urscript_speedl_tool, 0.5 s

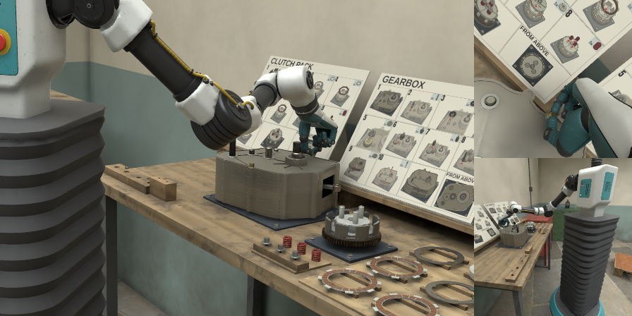R 203 414 1783, 0 100 0, 67 0 74, 0, tips 18 36 106, 19 57 108, 6 43 70, -10 40 62, -21 40 56. Base. Camera 534, 1 23 97, 100 -3 0

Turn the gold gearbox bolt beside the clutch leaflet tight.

speedl(in_tool([0.001, -0.003, 0.000, 0.00, -0.01, 2.04]), a=5)
rq_move(255)
set_thumb([0.000, 0.002, 0.000])
set_index([0.000, 0.000, 0.000])
set_middle([0.000, 0.000, -0.009])
set_ring([0.000, 0.002, -0.006])
set_little([-0.001, 0.003, -0.007])
set_base([0.000, 0.000, 0.000])
